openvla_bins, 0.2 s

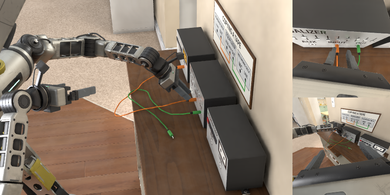R -200 -25 1275, 59 -18 78, 80 9 -59, 110. L 155 -13 1693, 69 64 34, -10 55 -83, 32. Camera 1005, -5 -83 -55

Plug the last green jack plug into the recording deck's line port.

128 128 128 128 128 128 255 118 127 114 130 151 143 116
